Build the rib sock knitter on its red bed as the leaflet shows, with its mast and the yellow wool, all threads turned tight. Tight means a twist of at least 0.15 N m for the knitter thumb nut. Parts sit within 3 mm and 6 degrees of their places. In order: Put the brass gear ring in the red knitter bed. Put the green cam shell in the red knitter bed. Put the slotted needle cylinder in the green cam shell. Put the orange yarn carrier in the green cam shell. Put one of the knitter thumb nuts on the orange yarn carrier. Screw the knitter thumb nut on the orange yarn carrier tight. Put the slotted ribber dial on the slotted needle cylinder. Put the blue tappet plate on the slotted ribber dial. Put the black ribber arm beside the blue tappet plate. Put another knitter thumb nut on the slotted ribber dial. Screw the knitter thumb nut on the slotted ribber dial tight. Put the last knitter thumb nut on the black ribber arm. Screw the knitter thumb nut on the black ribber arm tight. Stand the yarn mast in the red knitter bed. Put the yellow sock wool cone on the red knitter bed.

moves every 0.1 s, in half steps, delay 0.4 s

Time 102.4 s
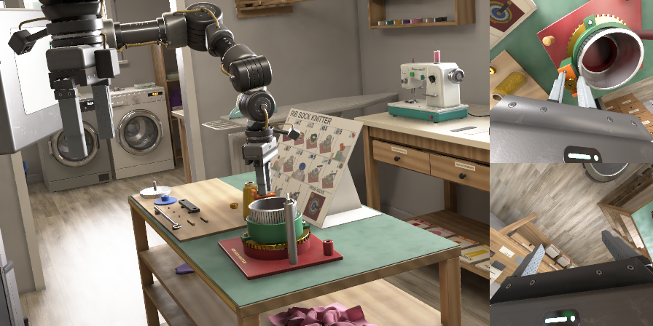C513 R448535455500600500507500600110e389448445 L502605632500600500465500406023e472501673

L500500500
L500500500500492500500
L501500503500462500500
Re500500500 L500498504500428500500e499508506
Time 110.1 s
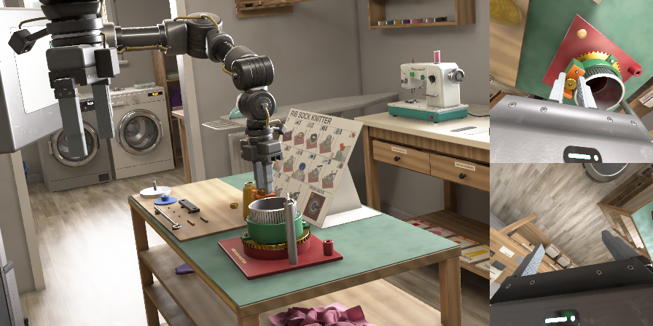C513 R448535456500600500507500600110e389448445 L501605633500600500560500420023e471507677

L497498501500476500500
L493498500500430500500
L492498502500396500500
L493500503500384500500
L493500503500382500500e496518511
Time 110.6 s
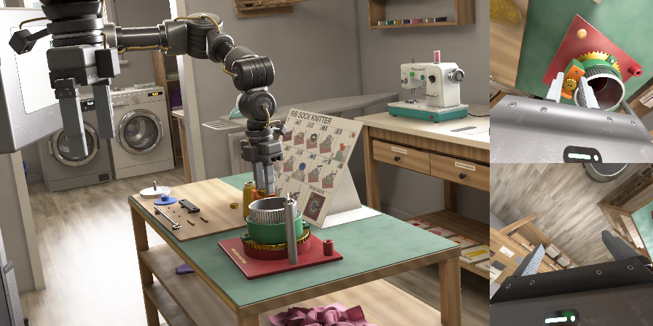C513 R448535455500600500507500600110e389448445 L502605633500600500560500420029e471507677

L493500500500382500500
L496500500500408500471e497506505
L499500497500452500500
hold
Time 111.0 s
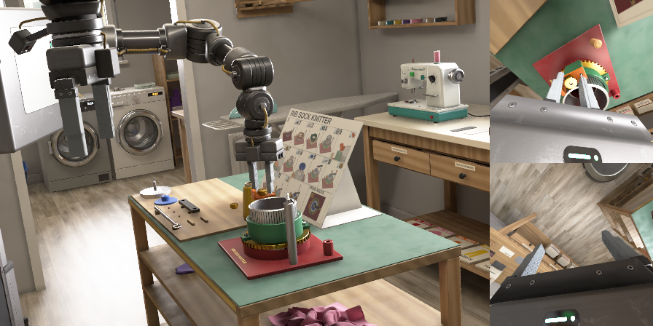C513 R448535455500600500507500600110e389448445 L500605634500600500595500469029e470511680

L506498490498498499500
hold
R501502494
L508500486497520498500
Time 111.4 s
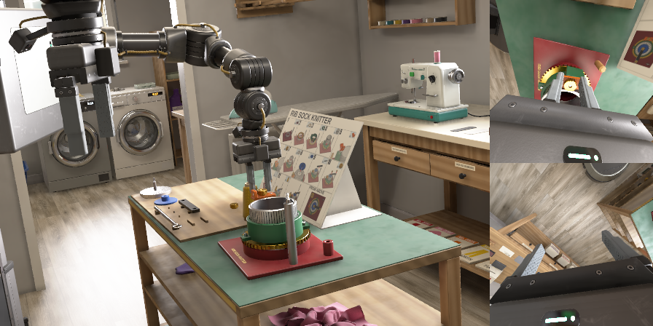C513 R448535456500600500507500600110e389448445 L499605635500600500595500531027e469513681

R500502496 L509500485497554498500
L509500485497560498500
L507500485498538499500
hold
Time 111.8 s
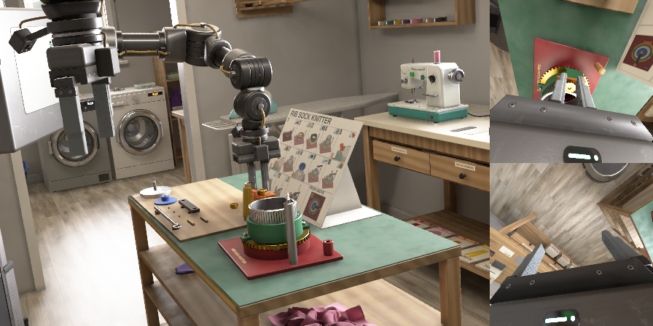C513 R448535456500600500507500600110e389448445 L498605635499600501595500532019e469513681

hold
L505500484496530500500
R502502497 L505500484496552500500
R504502498 L504500486496542500500
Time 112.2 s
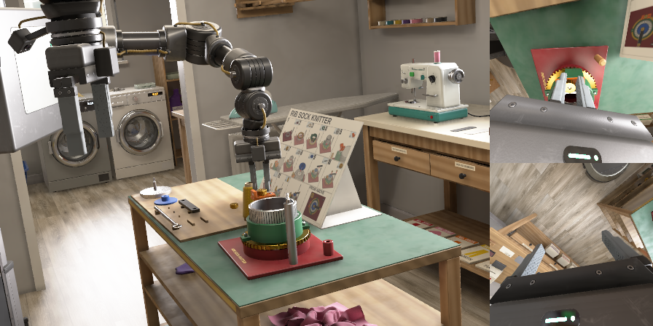C513 R448535456500600500507500600110e388448445 L499605636500600501600500503019e470511680

hold
hold
hold
L499500486497504501512
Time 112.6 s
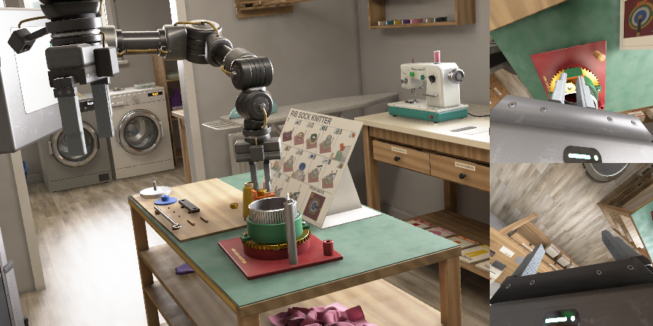C513 R448535456500600500507500600110e388448445 L500605635500600501599500485019e470510680

hold
hold
hold
L499500497498510499500e500490500
L498500499500530500500
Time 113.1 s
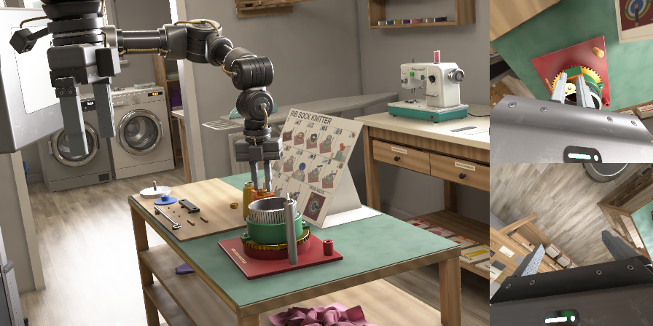C513 R448535456500600500507500600110e389448445 L500605635500600501598500478019e470510680

L499500497500546500500
L500500493500550500500
L498500492500540500500
hold
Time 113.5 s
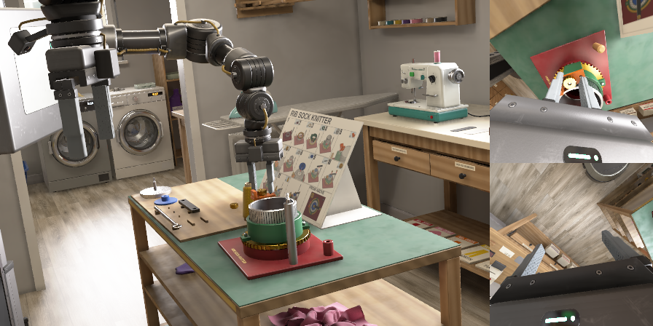C513 R448535455500600500507500600110e389448445 L500605633500600500597500475031e470510679

L498500499500506500500
hold
hold
hold
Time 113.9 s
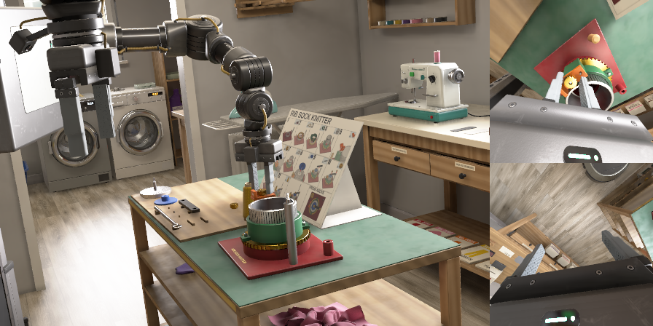C513 R448535456500600500507500600110e389448445 L500605632500600500584500446031e471508677

hold
L501500498500500500469
hold
hold
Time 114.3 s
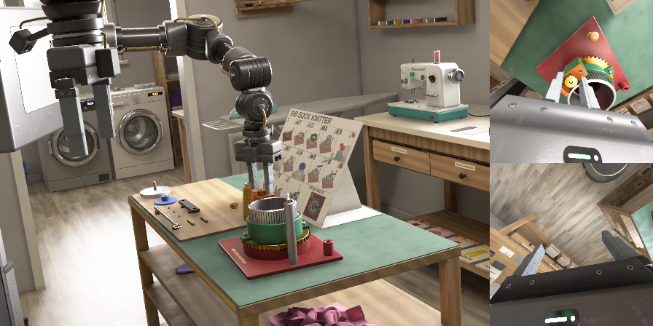C513 R448535456500600500507500600110e389448445 L500605632500600500583500444031e471508677

hold
hold
hold
L502500501500512500500
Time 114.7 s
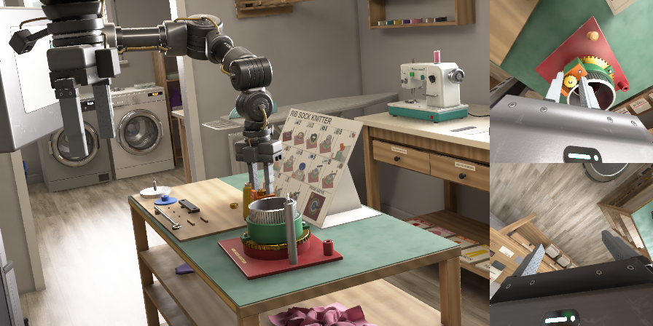C513 R448535455500600500507500600110e389448445 L500605632500600500583500444025e471508677

L501500503500532500500
L501500503500548500500
L501500503500554500500
L499500502500542500500
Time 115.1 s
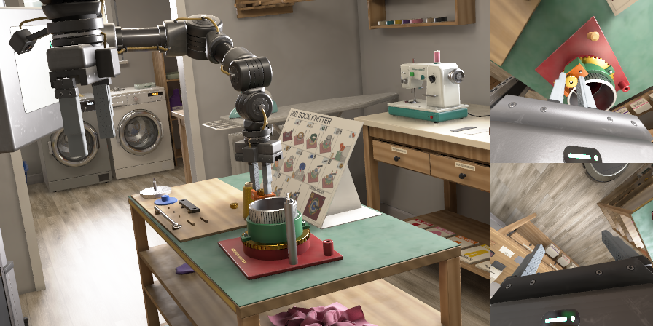C513 R448535456500600500507500600110e389448445 L500605632500600500583500444022e471508677

L499500502500522500500
hold
hold
L499500502500524500500
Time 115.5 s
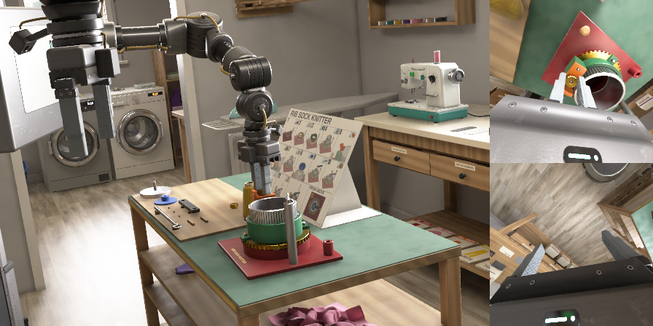C513 R448535455500600500507500600110e389448445 L500605632500600500561500420022e471506677

L499500502500544500500
L499500502500536500500
L499500502500516500500
hold
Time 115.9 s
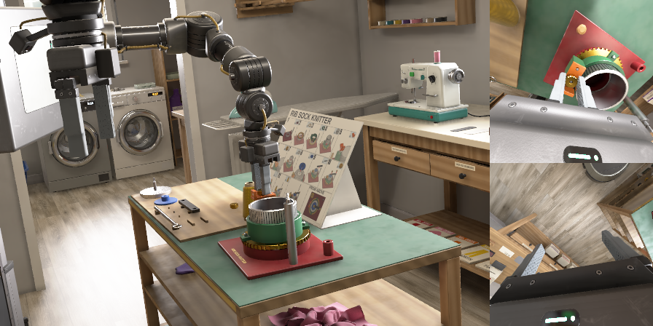C513 R448535455500600500507500600110e389448445 L500605632500600500556500417022e471506676

hold
L497500501500502500500
L493500500500504500500
hold
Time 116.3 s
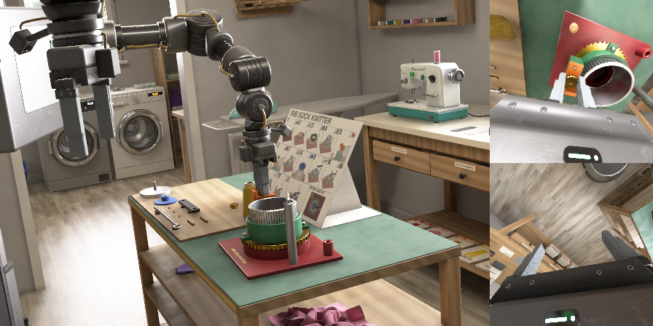C513 R448535455500600500507500600110e389448445 L500605632500600500538500408022e471505676

hold
hold
L496500500499500502500
L496500500499498502500
hold
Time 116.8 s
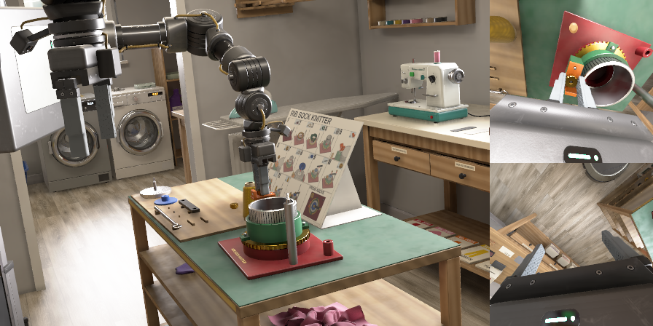C513 R448535456500600500507500600110e389448445 L500605632501600500537500407022e471505677

L496500500500498500500
hold
hold
hold
L498500499499500502510
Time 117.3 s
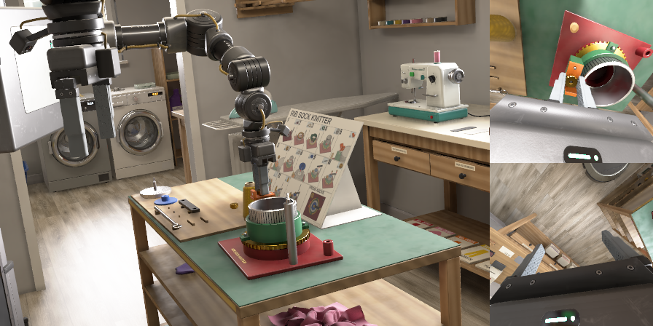C513 R448535456500600500507500600110e389448445 L500605632501600500538500408022e471505677

L501500498
hold
L500494500500500500500e501490498
L498470503e499472506
L494448510
L473454542
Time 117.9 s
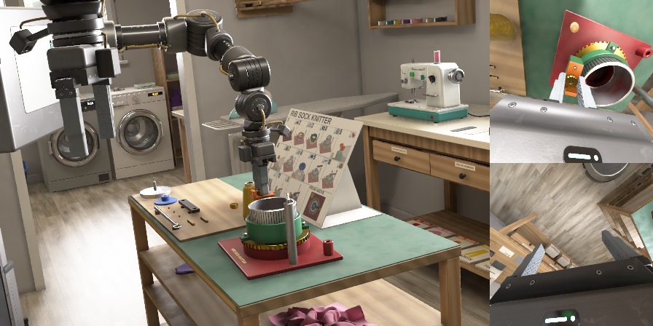C513 R448535456500600500507500600110e389448445 L500606632500600500539500408029e471505676

L447482578
L434500603
L429510607
L428514608e437498605
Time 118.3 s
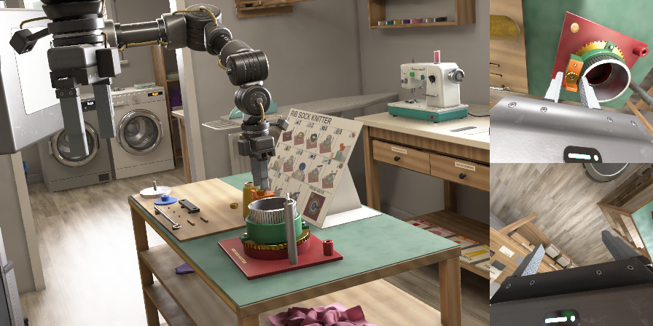C513 R448535455500600500507500600110e389448445 L499600633500600500539500408032e471500678

L429514607500498500497
L427512606
L427512606
L427512606e401524592
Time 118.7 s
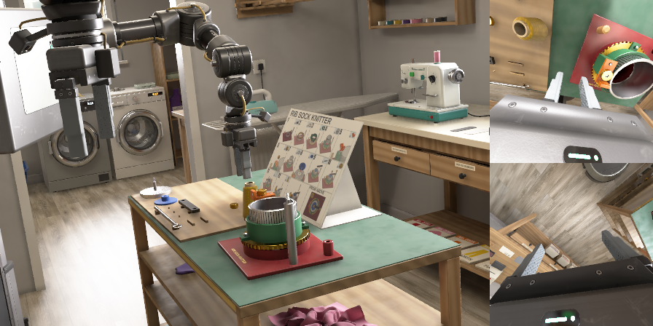C513 R448535456500600500507500600110e389448445 L487598651501600500538500408032e462499697

L428512608
L428514608
L428512608501498503500
L427512606
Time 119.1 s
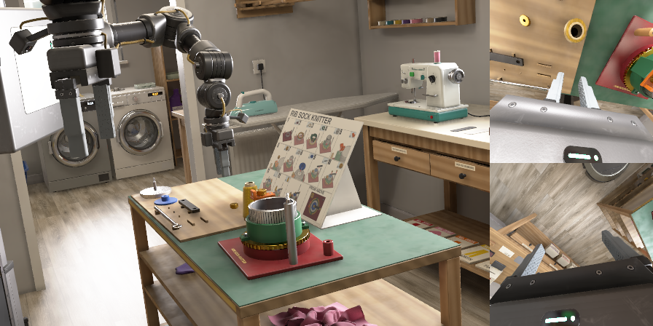C513 R448535455500600500507500600110e389448445 L472601673501600500539500408029e446500718

L427512606
L426514607
L426514607
L428512608e384506519
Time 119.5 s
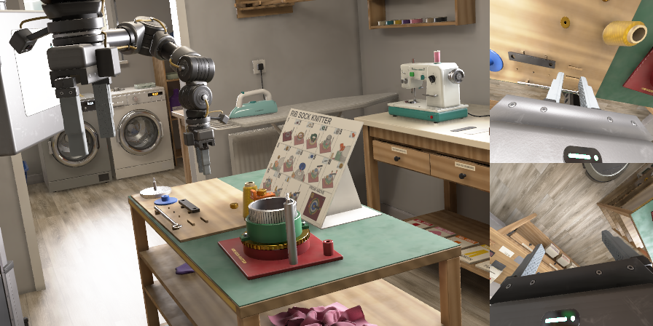C513 R448535456500600500507500600110e388448445 L458604695500600500540500408029e422504734

L429512607501500498497e392502512
L429512607e402502504
L427512606502498501500e414504500
L430510605e428502496
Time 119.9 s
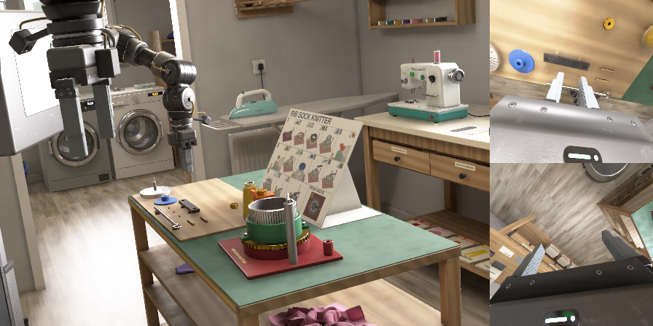C513 R448535456500600500507500600110e388448445 L443606717500600500540500408029e396508743

L430512605e440500495
L430514605e450500494
L433512600
L443510583
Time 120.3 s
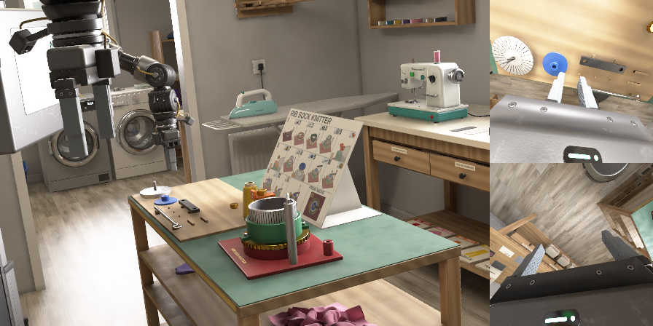C513 R448535456500600500507500600110e389448445 L428609739500600500540500409026e376508744

L458508563
L476512537
L490516517
L499516506
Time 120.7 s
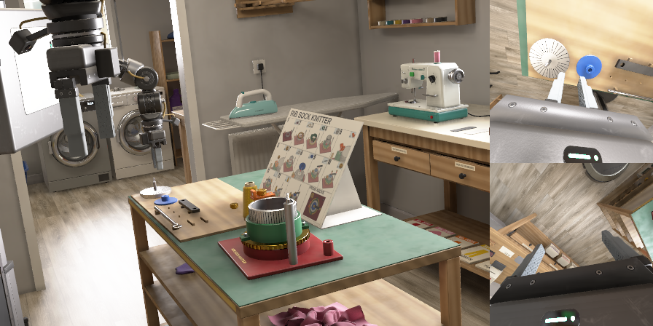C513 R448535456500600500507500600110e389448445 L414611760500600500541500409026e366508743

L501510503
L500504500
hold
hold
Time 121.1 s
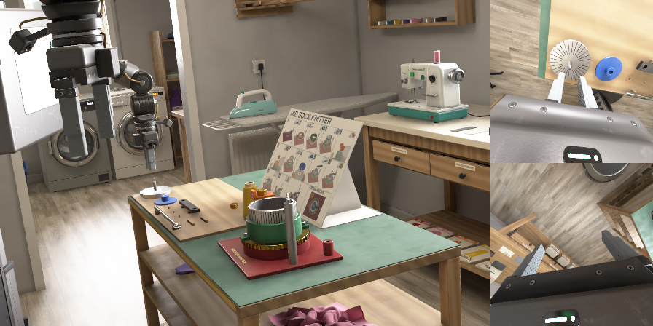C513 R448535456500600500507500600110e389448445 L407614769500600500541500409026e366508743

L501500498
hold
hold
hold
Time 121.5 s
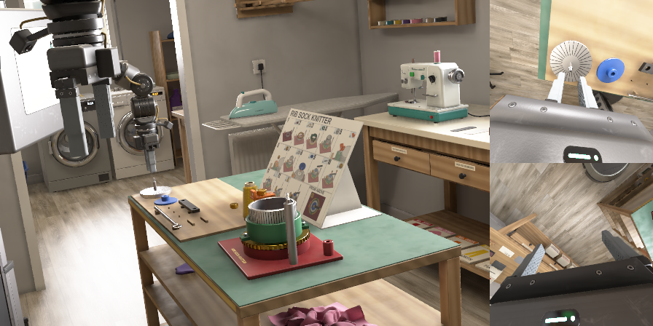C513 R448535456500600500507500600110e389448445 L407615770500600500541500409026e367508743

hold
hold
L502524504
L504546509499500497500
L505554508
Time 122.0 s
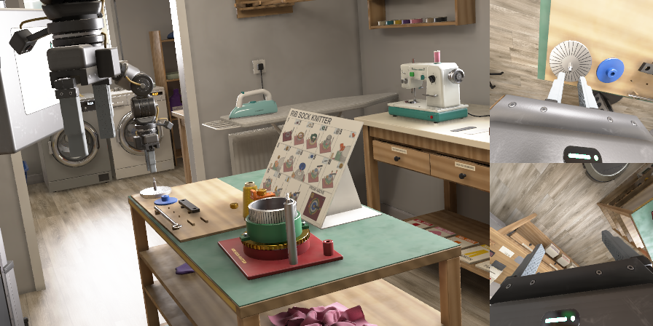C513 R448535456500600500507500600110e389448445 L408616770500600500541500409026e367508743

L501550505e549500504
L499540502e551496505
L498532499e544496501
L499520497
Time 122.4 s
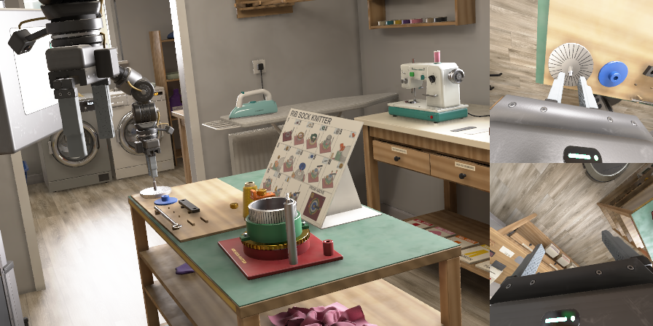C513 R448535455500600500507500600110e389448445 L408621771501600500541500409026e370509744

L501512498
L498506499
hold
hold
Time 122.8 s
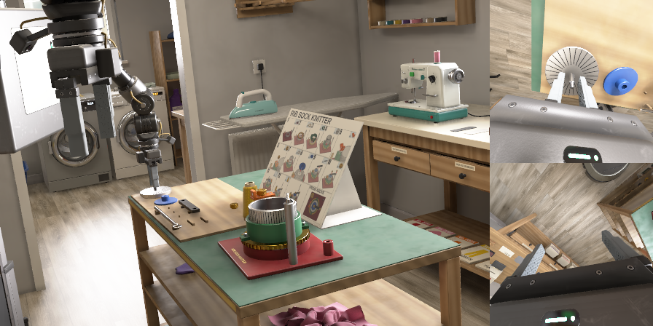C513 R448535456500600500507500600110e389448445 L408630771501600500541500409026e380509744

L500500500500500500474
L500500500
hold
hold
hold
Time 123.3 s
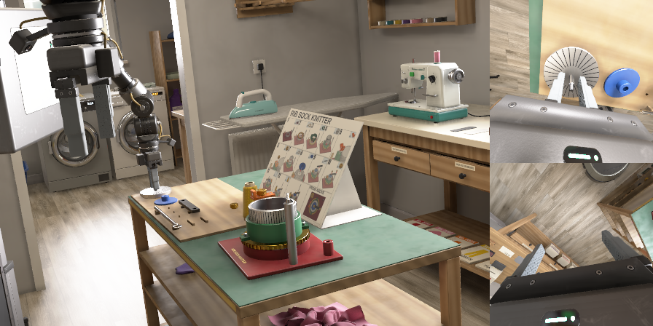C513 R448535456500600500507500600110e389448445 L408631771501600500541500409026e382509744

hold
hold
hold
hold
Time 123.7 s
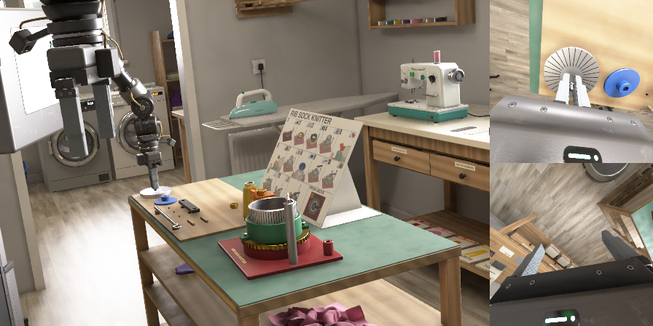C513 R448535456500600500507500600110e389448445 L408631771501600500541500409009e382509744

hold
L502500501
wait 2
L509472489e477486503
Re500498500 L519446472e460474501
Re499498502 L535438442e461472500
L549446415500502500500e475482499
Re499506497 L563454398e497494501
L567466396e515500502
L565474395497502501500e529508501
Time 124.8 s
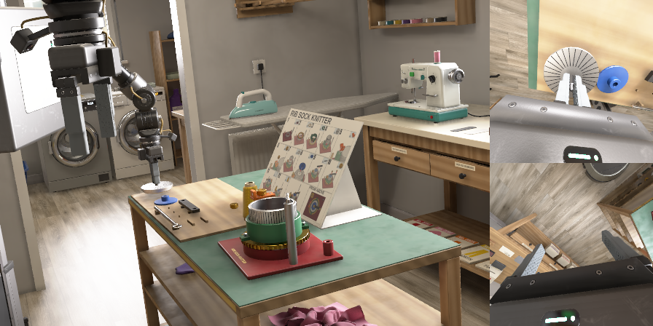C513 R448535456500600500507500600110e389448445 L411624768501600500541500409009e378507744

L567472396
L564472396
L565472395500502500500
L563472395
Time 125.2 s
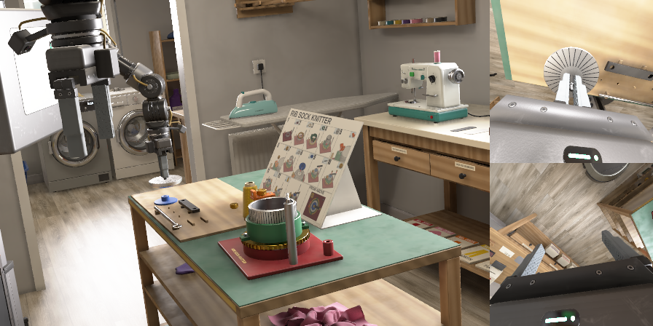C513 R448535455500600500507500600110e389448445 L423616747501600500540500408009e377505744

L565472395500502500500
L565472395
L564474396e602504477
L563472395498502499500
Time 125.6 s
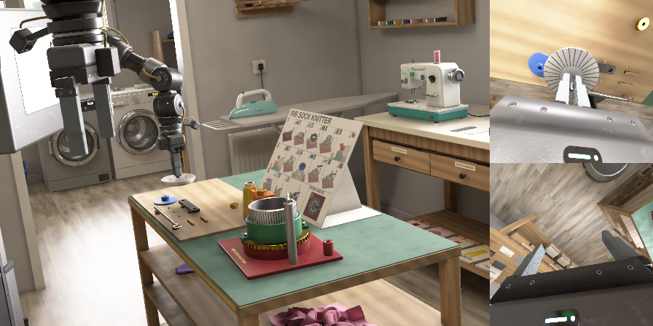C513 R448535456500600500507500600110e389448445 L438610723501600500539500408009e391507744

R498500499 L563470398
L562472397500502500500
L565472395
L565472395500502500500e609492435
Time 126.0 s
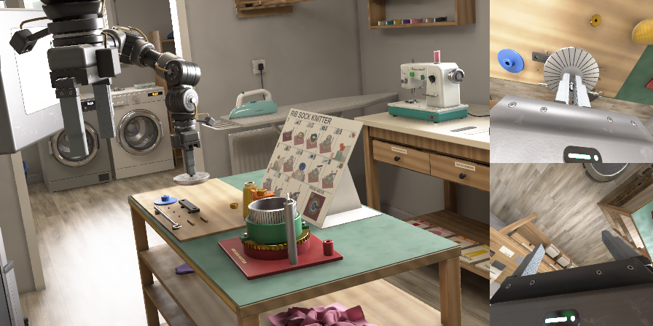C513 R448535456500600500507500600110e389448445 L450606705501600500538500408009e406509741

L565472395e607474427
L563472395e602466419
L564470396500502500500e595464412
L563468395e585470409
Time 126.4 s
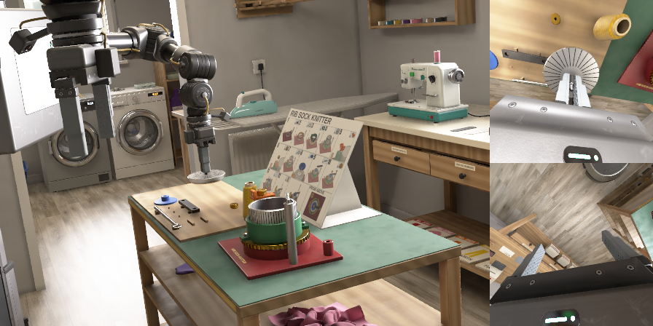C513 R448535456500600500507500600110e389448445 L463600684501600500537500407009e428509731

L563470395e576468404
L563476395498502499500e569464397
L566480397
L564488396501502498500
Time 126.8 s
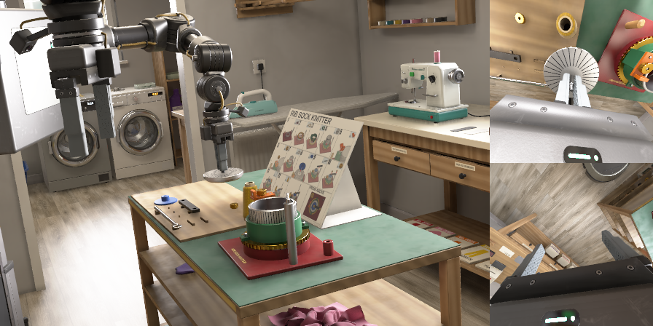C513 R448535456500600500507500600110e389448445 L476595662500600500536500407009e449503714

L564494394
L564498394499502497500
L561500402498502499500
L549508422
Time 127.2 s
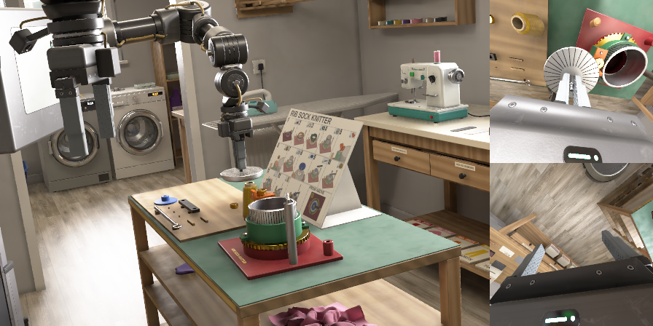C513 R448535456500600500507500600110e389448445 L489591641500600500535499406009e464497694

L536516444
L517522471
L505522491
L501518503
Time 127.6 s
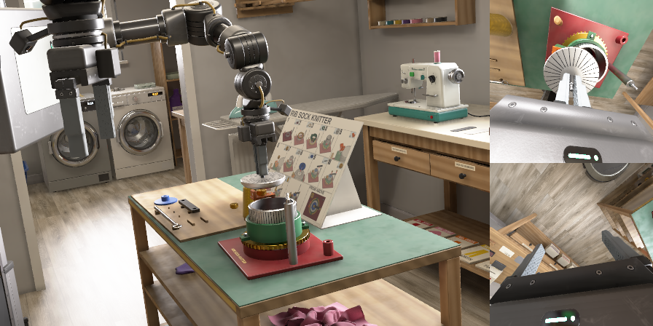C513 R448535455500600500507500600110e389448445 L502591620501600500534499406009e472498671

L500510504
L499504502
hold
hold
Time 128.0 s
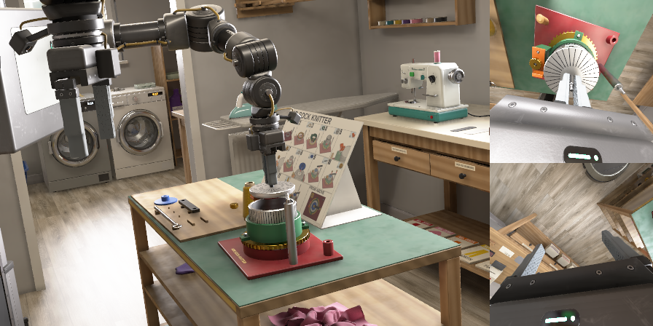C513 R448535455500600500507500600110e389448445 L506596614501600500534499406009e474502661

hold
hold
hold
hold
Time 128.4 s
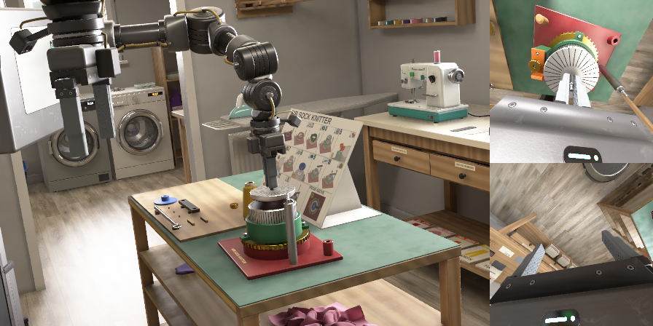C513 R448535456500600500507500600110e389448445 L506597614501600499534499406009e474503661

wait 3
L497496501
hold
hold
L498496499
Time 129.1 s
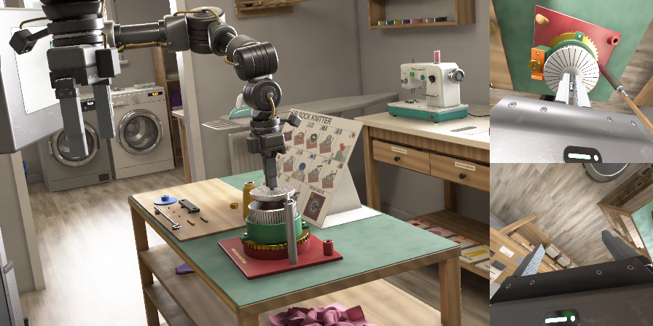C513 R448535455500600500507500600110e389448445 L506597614501600500534499406009e474503661

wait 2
L497506498
L498516496
L498520496502500501500
L501516498e500504488
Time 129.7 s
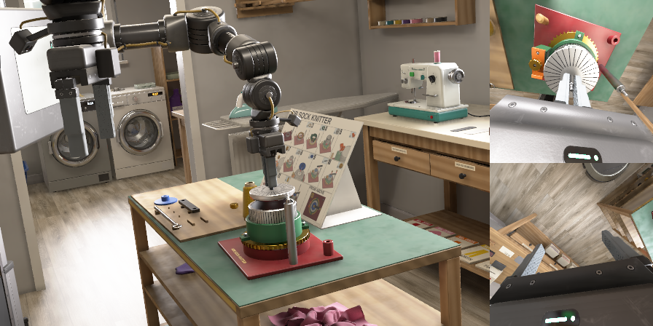C513 R448535456500600500507500600110e389448445 L506597614501600499534499406009e474503661

L500516500
L498514499
hold
L499504502
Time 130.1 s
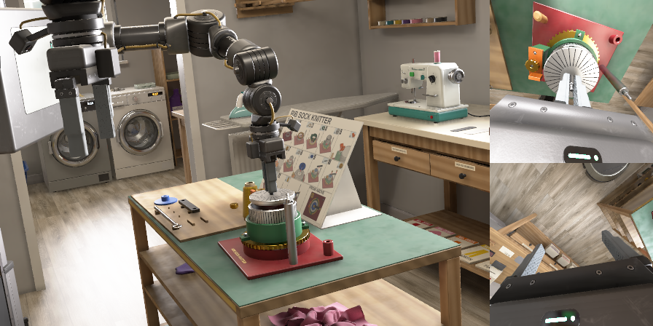C513 R448535456500600500507500600110e389448445 L505600614501600500534500406009e474505660

hold
hold
hold
L500496500
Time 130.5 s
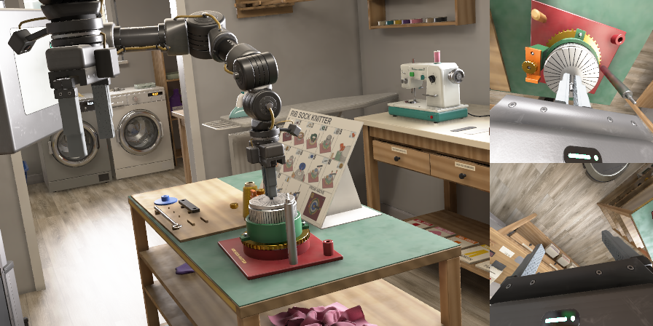C513 R448535455500600500507500600110e389448445 L505603614501600500534500406009e475506659

L500498500500500500513
hold
hold
hold
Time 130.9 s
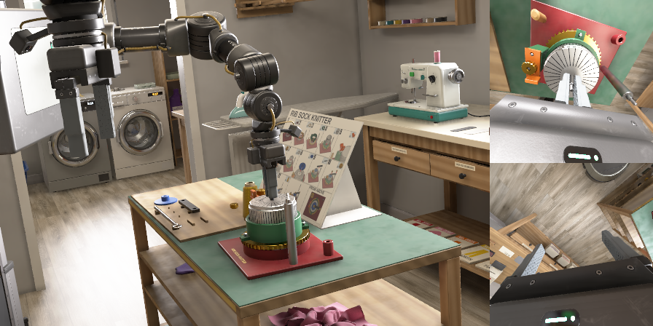C513 R448535455500600500507500600110e389448445 L505603614501600500534500406009e475507659

L497496501
L499472502
L499444502
L497430505
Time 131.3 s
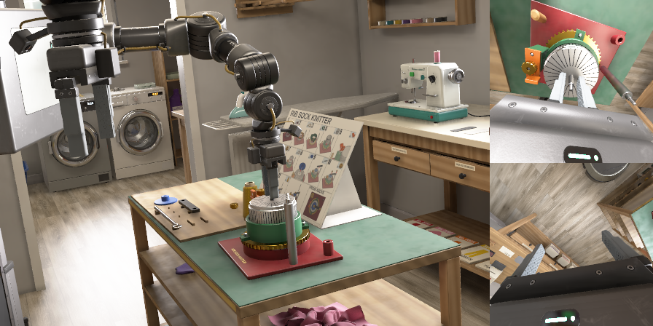C513 R448535456500600500507500600110e389448445 L505603614500600500534500406022e475506659

L489438514
L470464547
L447494580500500500503
L437514602500498500500
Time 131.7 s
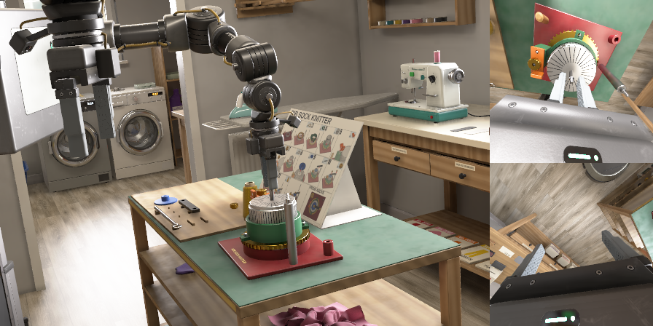C513 R448535456500600500507500600110e389448445 L505596614501600500534500406022e474503660

L434524607500498500504e465508609
L433526604499498502500e459506604
L432526602
L432524597500498500500
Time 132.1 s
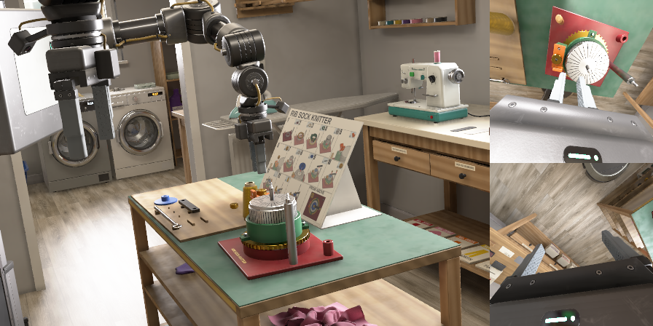C513 R448535455500600500507500600110e389448445 L498590625501600500534500406025e472497672

L432526602502498501503
L434526603
L434526603499498502500
L434526603
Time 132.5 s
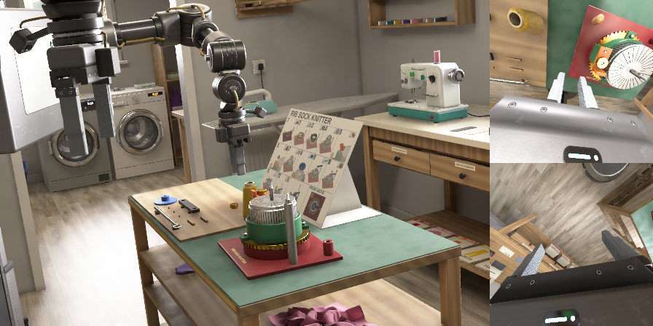C513 R448535456500600500507500600110e389448445 L484595646501600500535499406026e464499694

L434526603500498500500
L432526602e404508578
L432526602502498501504
L435524601
